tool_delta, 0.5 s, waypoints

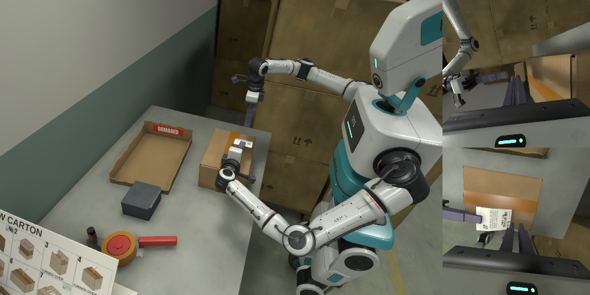R 185 663 1017, 0 100 0, 22 0 98, 12. L 160 699 903, 30 13 94, -4 99 -12, 0. Base. Camera 911, 6 62 78, 99 -10 0

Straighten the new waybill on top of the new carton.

R500491511500500500500 L499510500499500500499 B500500500
